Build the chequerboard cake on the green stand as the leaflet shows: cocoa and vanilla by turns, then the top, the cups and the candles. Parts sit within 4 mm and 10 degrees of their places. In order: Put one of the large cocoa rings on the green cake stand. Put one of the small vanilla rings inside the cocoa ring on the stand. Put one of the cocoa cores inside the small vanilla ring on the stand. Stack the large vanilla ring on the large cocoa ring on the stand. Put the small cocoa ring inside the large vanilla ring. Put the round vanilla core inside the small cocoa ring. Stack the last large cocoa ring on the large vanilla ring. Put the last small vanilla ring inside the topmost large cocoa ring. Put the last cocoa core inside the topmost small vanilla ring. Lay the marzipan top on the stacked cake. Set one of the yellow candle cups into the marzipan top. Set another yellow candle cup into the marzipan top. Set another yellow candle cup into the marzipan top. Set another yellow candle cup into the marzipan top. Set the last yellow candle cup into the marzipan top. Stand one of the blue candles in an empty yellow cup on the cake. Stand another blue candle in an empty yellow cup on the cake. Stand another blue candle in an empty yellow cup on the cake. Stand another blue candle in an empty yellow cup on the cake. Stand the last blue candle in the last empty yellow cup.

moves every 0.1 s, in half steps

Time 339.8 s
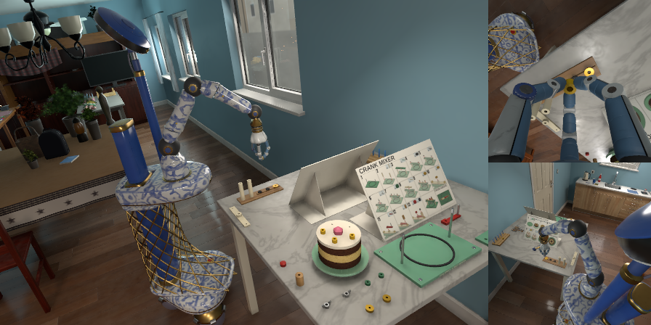C524 R492673646500600501580501440013t500486646i513507647m488507647e424566639

B490467535
B491470531
B492474528
B494478524
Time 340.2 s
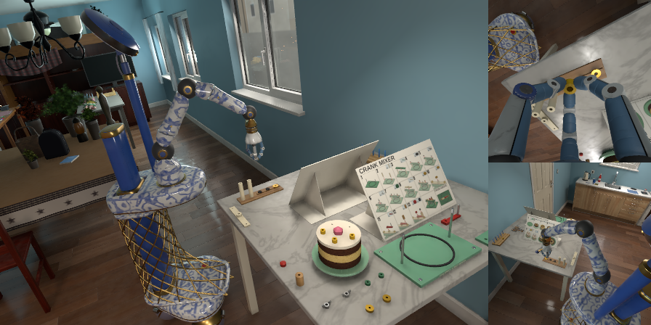C524 R485673646499600501586501449013t500486646i513507647m488507647e419566633

B495481519
B495485515
B496490511
B498494507
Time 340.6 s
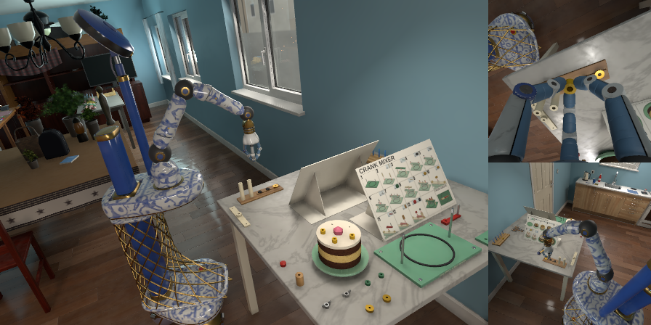C524 R482673645499600501588501453013t500486646i513507647m488507647e416566629

hold
hold
hold
hold
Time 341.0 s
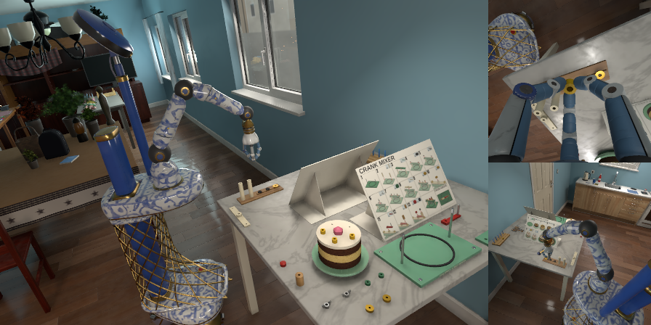C524 R482673645499600501588501453013t500486646i513507647m488507647e416566629

hold
B500499500
B501495503
B502488507
B504479510
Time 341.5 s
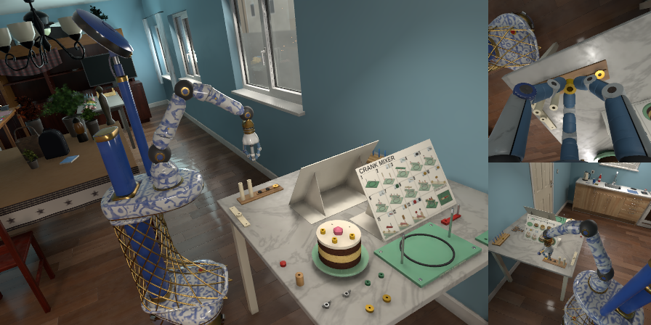C524 R482673645499600501589501454013t500486646i513507647m488507647e416566627

B506470514
B507462519
B508456523
B510450525
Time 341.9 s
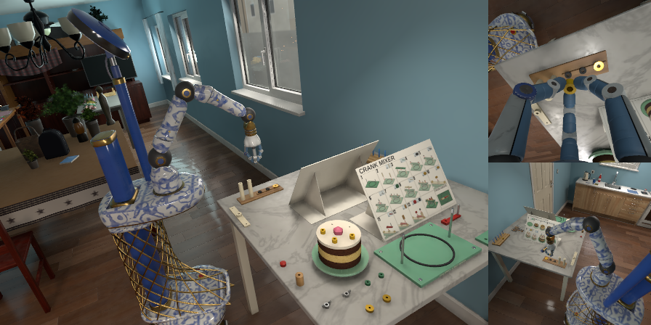C524 R484673636499600501591501459013t500486646i513507647m488507647e420566615

B512444528
B512439530
B513436532
B514434534
